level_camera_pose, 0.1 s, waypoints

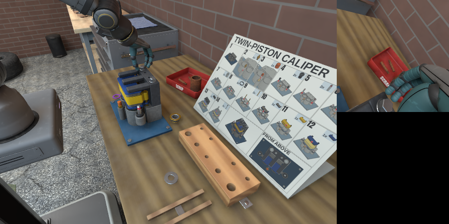R -100 283 632, 0 100 -1, 69 1 73, 30, tips 13 18 104, 20 61 105, 5 60 106. Base. Camera 457, -2 62 79, 100 3 0
R475571408500600499569501573030t500500500i500500500m500500500 B500500500

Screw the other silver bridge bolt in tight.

R475571408500600499567500574029t500499500
